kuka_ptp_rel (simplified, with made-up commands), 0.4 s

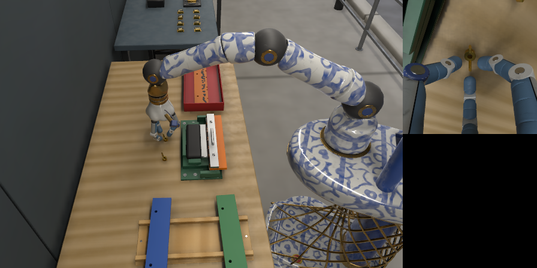R joints -17 55 -3 59 3 66 -9, 646 163 20, 1 0 -100, 92 39 1, 25, tips 0 -20 147, 17 10 147, -18 10 146. Torso joints 521. Base. Camera 237 869 822, 25 -66 -71, -94 -35 -1

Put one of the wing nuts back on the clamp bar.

GRIP(13.4)
SET_thumb({thumb_x 0.0, thumb_y 7.1, thumb_z -0.1})
SET_index({index_x -5.6, index_y -3.5, index_z 0.0})
SET_middle({middle_x 4.7, middle_y -1.8, middle_z -0.4})
